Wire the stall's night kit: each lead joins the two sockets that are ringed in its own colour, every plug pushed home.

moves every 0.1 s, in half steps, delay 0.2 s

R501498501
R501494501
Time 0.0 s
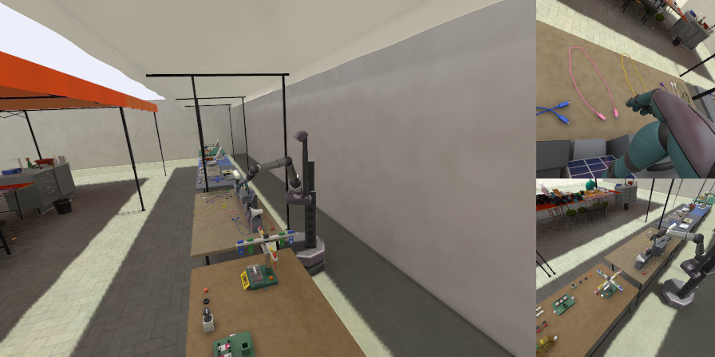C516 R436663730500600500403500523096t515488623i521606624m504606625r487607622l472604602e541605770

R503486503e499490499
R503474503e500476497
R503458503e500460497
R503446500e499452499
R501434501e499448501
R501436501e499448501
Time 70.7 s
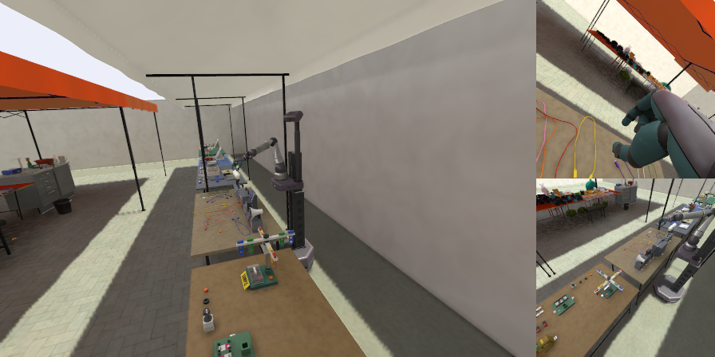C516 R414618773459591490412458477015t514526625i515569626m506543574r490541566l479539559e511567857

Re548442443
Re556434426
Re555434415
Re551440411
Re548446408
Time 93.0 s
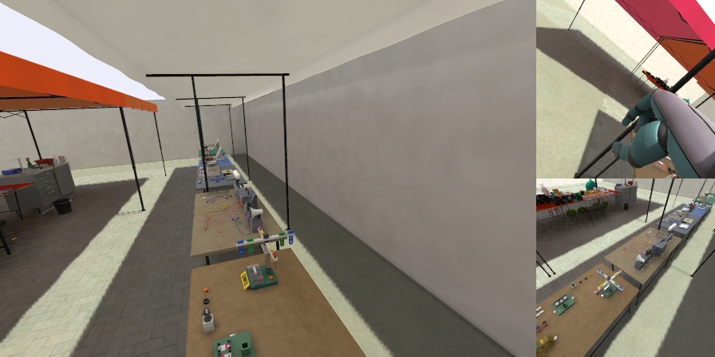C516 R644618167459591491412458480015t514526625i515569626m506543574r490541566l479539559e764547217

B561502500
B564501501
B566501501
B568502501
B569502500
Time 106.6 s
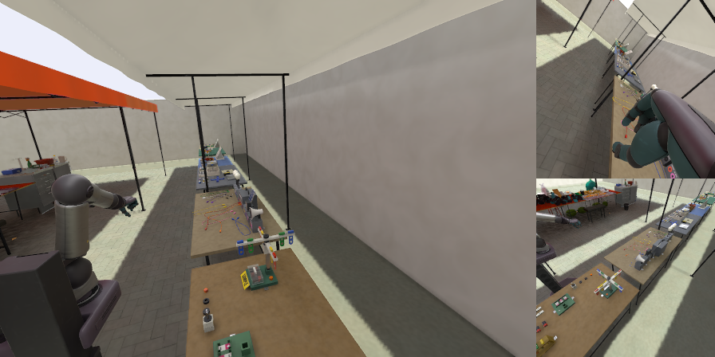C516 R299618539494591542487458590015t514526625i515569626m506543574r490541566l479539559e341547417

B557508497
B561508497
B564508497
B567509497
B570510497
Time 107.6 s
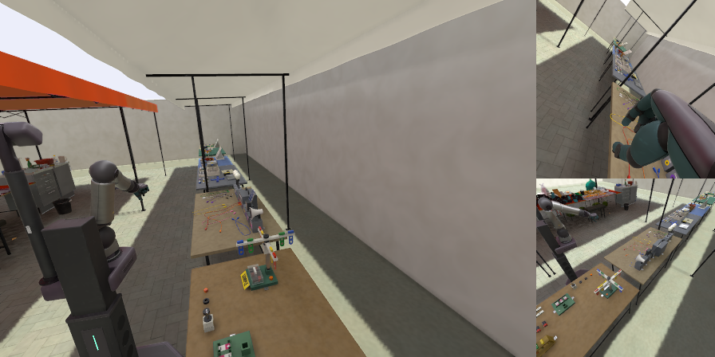C516 R281618605495591542489458590015t514526625i515569626m506543574r490541566l479539559e321547481

B574509497
B573510497
B572510497
B570509497
B567509497
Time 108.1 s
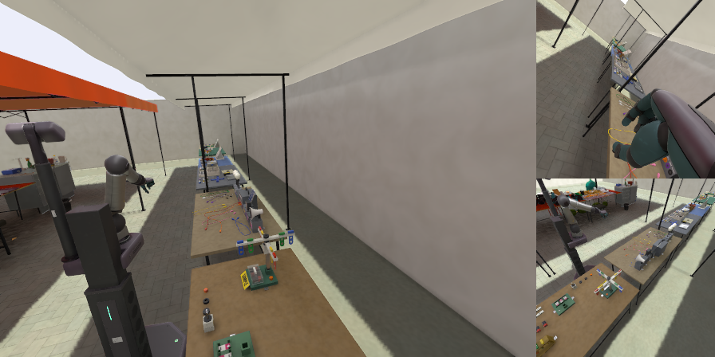C516 R271618644495591542490458590015t514526625i515569626m506543574r490541566l479539559e310547519

B564509497
B561508497
B558507497
B554507497
B549507498
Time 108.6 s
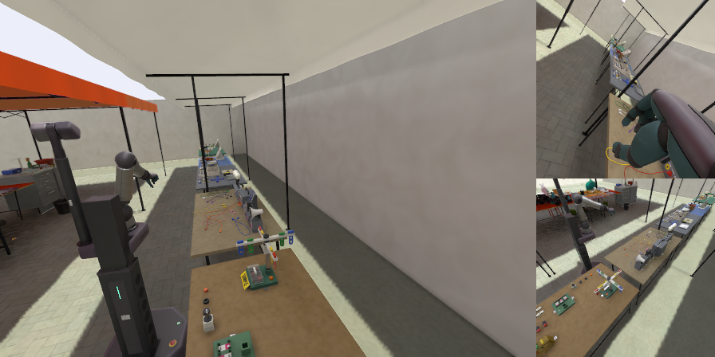C516 R263618678496591542491458590015t514526625i515569626m506543574r490541566l479539559e300547553

B544506498
B540505499
B535505499
B529504499
B523503498
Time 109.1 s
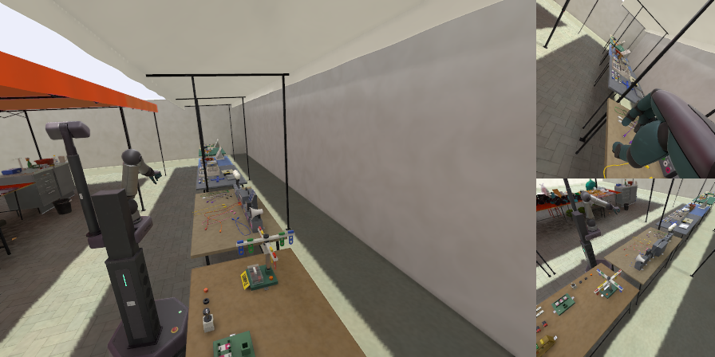C516 R258618702496591542491458590015t514526625i515569626m506543574r490541566l479539559e294547578

B517502499
B511502500
B506501500
B505500494
B511500482
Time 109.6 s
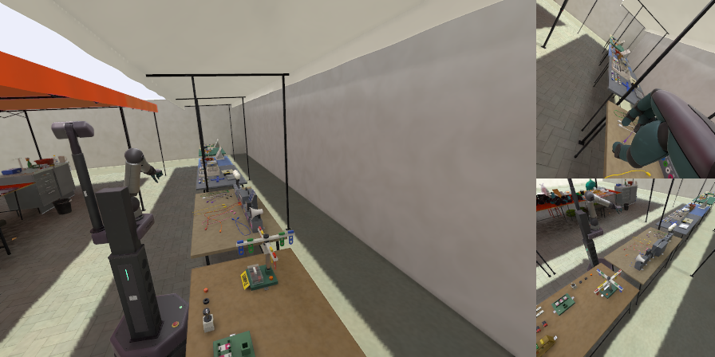C516 R256618711496591542492458590015t514526625i515569626m506543574r490541566l479539559e291547589

B521500467
B531500453
B539500441
B544500432
B546499428
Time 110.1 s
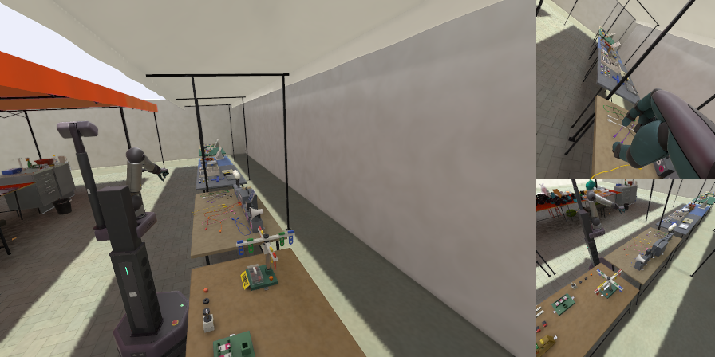C516 R269618721501590543502457590015t514526625i515569626m506543574r490541566l479539559e290547595

B545499428
B543499432
B539499439
B532499449
B523500462
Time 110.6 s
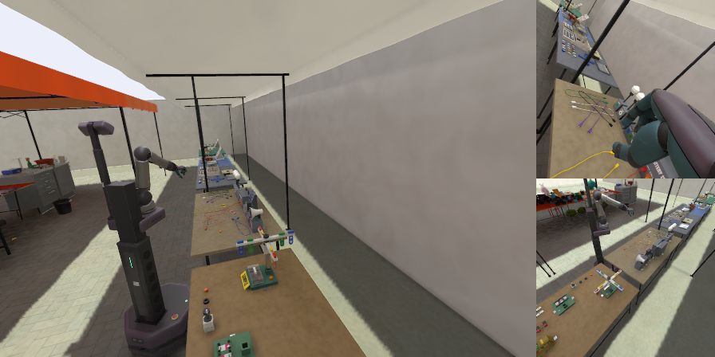C516 R304618739512591541525458587015t514526625i515569626m506543574r490541566l479539559e292547611

B513500478
B506501490
B506504488
B514508475
B524512458
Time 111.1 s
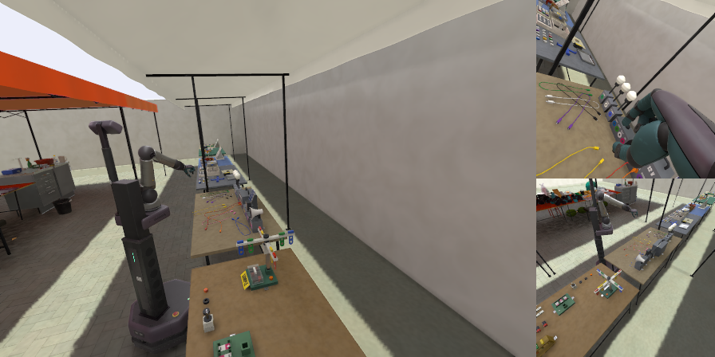C516 R318618743516591539534458584015t514526625i515569626m506543574r490541566l479539559e294547618

B532516445
B537519435
B540520430
B541519428
B539518430
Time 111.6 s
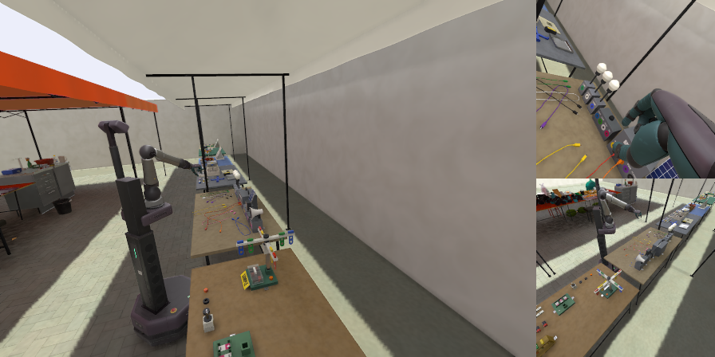C516 R338618748523591536549458576015t514526625i515569626m506543574r490541566l479539559e291547628

B535517436
B529515447
B522511460
B514507475
B506504488
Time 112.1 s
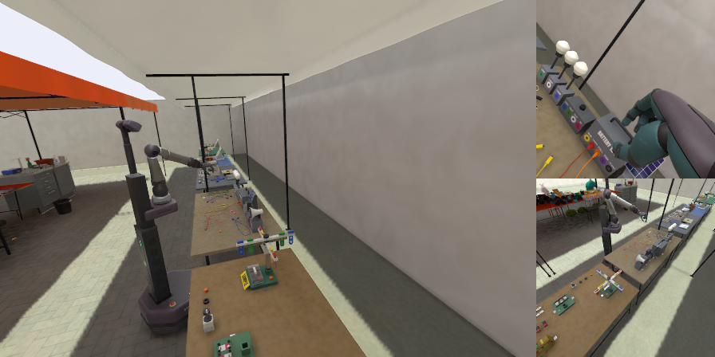C516 R364619749530591529565458563015t514526625i515569626m506543574r490541566l479539559e290547644

B503505490
B507511478
B514520461
B520527447
B524532437
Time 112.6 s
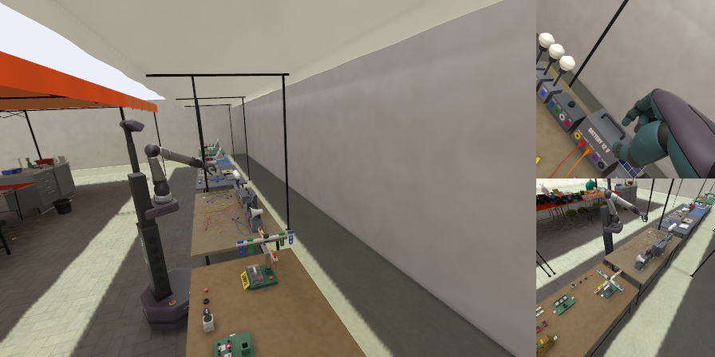C516 R370618746533590527569457558015t514526625i515569626m506543574r490541566l479539559e290547648

B527535431
B528536428
B528535429
B525532433
B522528441
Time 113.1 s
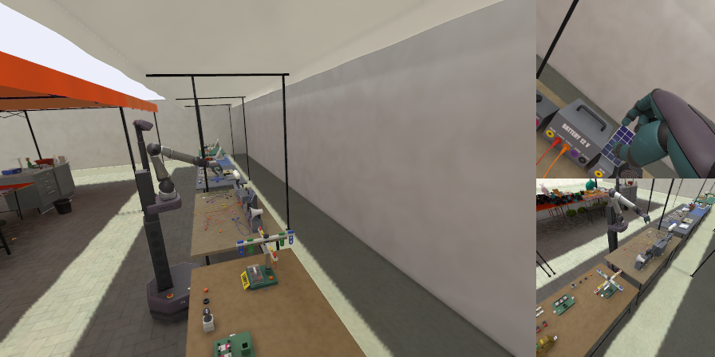C516 R386618743538591518581458540015t514526625i515569626m506543574r490541566l479539559e284547665

B517523453
B512516467
B506508483
hold
hold
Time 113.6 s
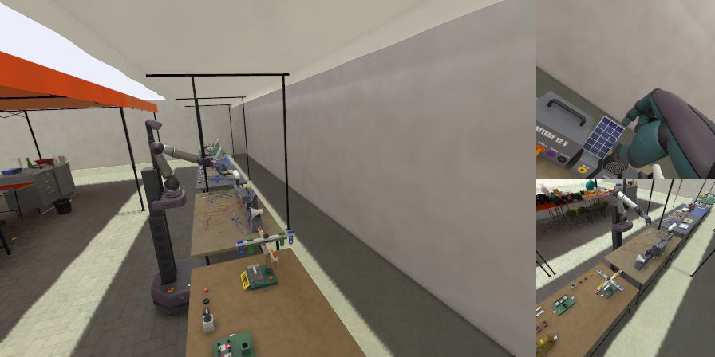C516 R397618737541591511587458525015t514526625i515569626m506543574r490541566l479539559e283547679

hold
hold
hold
hold
R499502499501500501500
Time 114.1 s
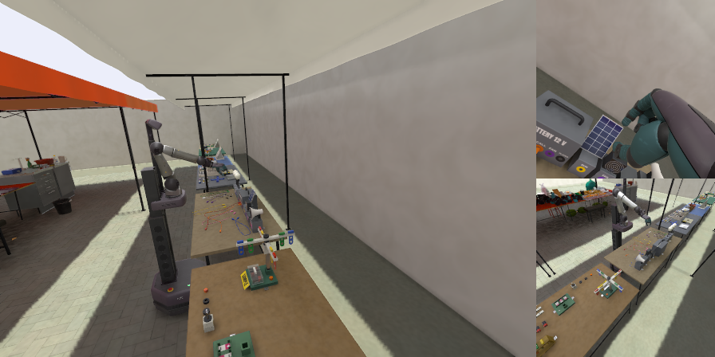C516 R397618736541591511587458524015t514526625i515569626m506543574r490541566l479539559e283547680

R499504501506500503500
R499508504511498505500e511504488
R500514506517498508500e515506481
R502518507520496511500
R502524510524496515500
R500528514529496516500
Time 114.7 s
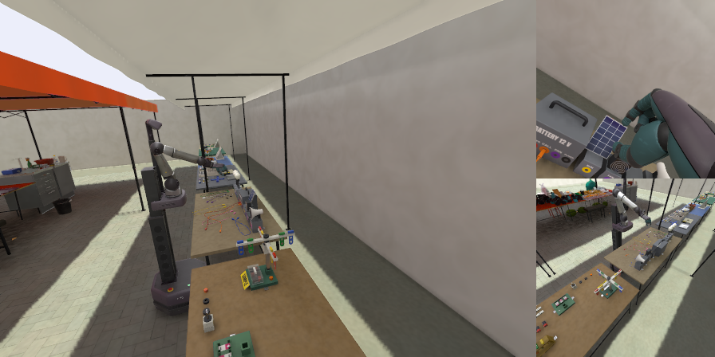C516 R397620737538591516588459523015t514526625i515569626m506543574r490541566l479539559e284548678

R501532517533496517500
R503538520536498520500e546516475
R506544522539498523500e557518474
R509552522540500524500e566520477
R511558524540500524500
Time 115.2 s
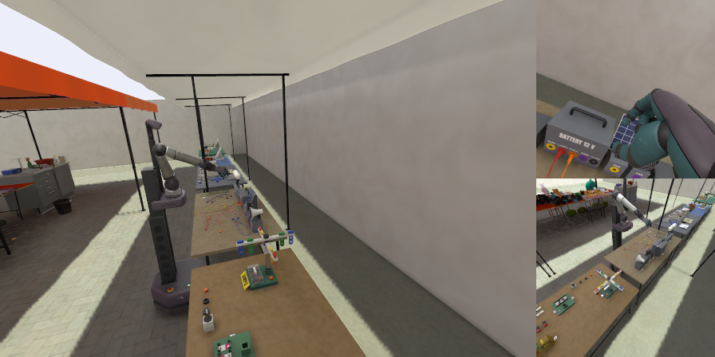C516 R397625740528590534592464518015t514526625i515569626m506543574r490541566l479539559e291550673

R512568522540502524500
R513576524539506526500
R513586521538510527500
R513594518532512527500
R513604512526514528500
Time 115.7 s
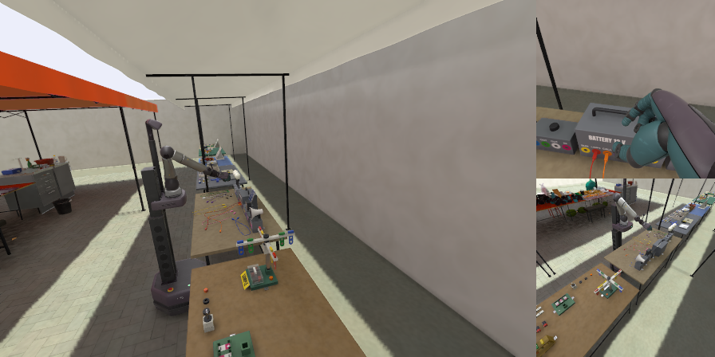C516 R399639747511578562597479508015t514526625i515569626m506543574r490541566l479539559e307555669

R511612505521518525500
R508620500513520524500e596534544
R505622491508522521500e592532557
R502624483502522518500e587532565
R501620473495522514500e581532571
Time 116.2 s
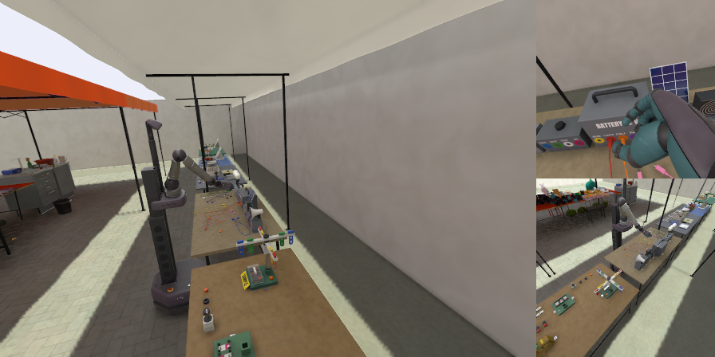C516 R401661750505565575600499495015t514526625i515569626m506543574r490541566l479539559e328563673

R499616466489522512500e573532577
R497606459483520509500e565530580
R496598455480518506500e556530580
R496584452479516502500e549528579
R497570451477516498500e542528575
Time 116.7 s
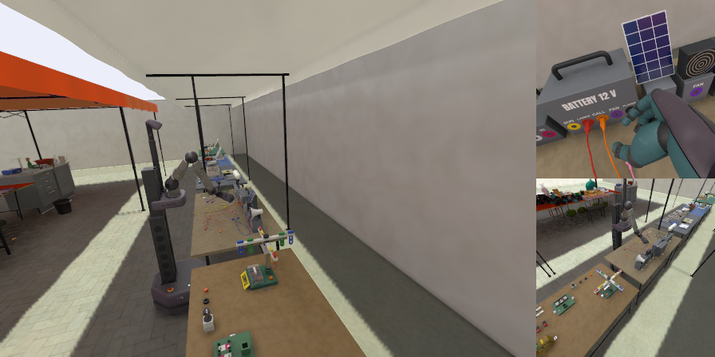C516 R402687745509568572597509479015t514526625i515569626m506543574r490541566l479539559e345570687

R497558451477514498500e533524570
R500546453479510496500e526522563
R500534459481508496500e520518555
R500524467484506496500e514514543
R501516476487504496500e509510534
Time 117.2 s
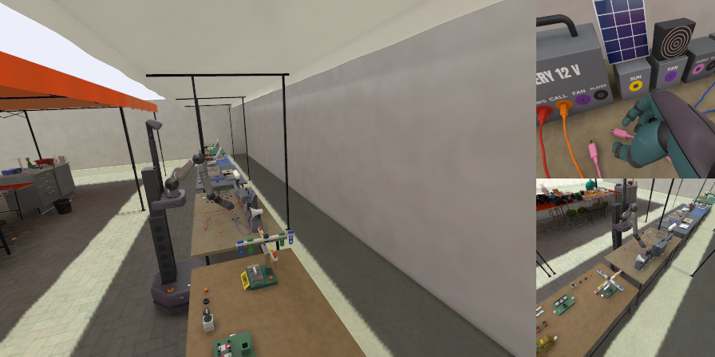C516 R402702734516579560595505468015t514526625i515569626m506543574r490541566l479539559e354576702

R499510483e506508522
Re503504511
hold
hold
R506506508
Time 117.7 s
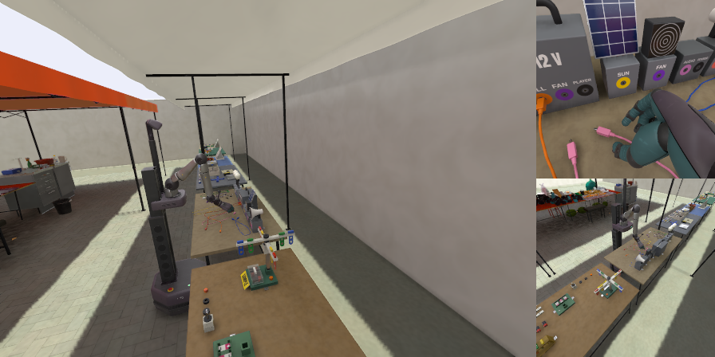C516 R403706729519583553594500465015t514526625i515569626m506543574r490541566l479539559e356578709

R515516517
R523526528
R525532532
R522534529
R515534525
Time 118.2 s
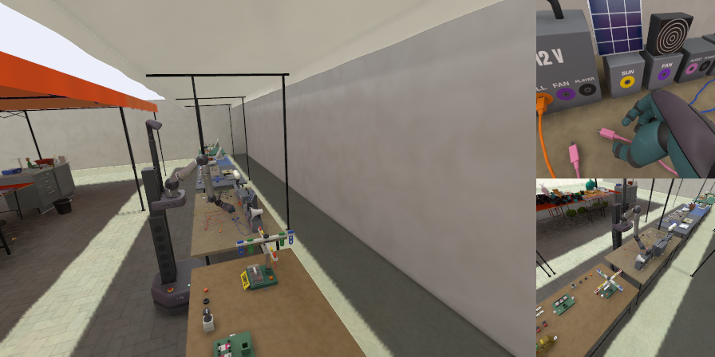C516 R406709732519583553594500465015t514526625i515569626m506543574r490541566l479539559e358581710

R509530517
R506522511
R502514504
hold
hold
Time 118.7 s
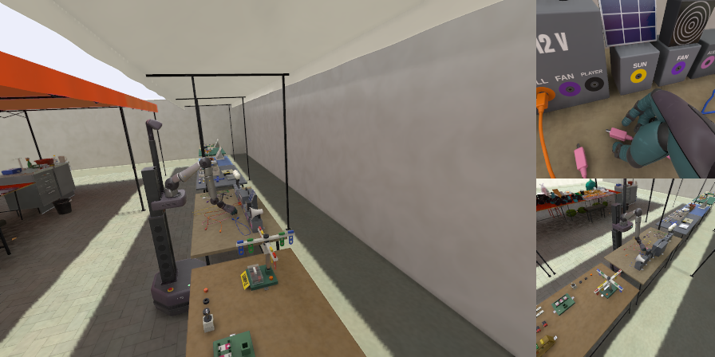C516 R409716736519583553594500465015t515526625i515569626m506543574r490541566l479539559e362588714

hold
Rt500506500i501493500
hold
R497502500i501493500
Rt499505500i500493500
Rt499505500i500493500
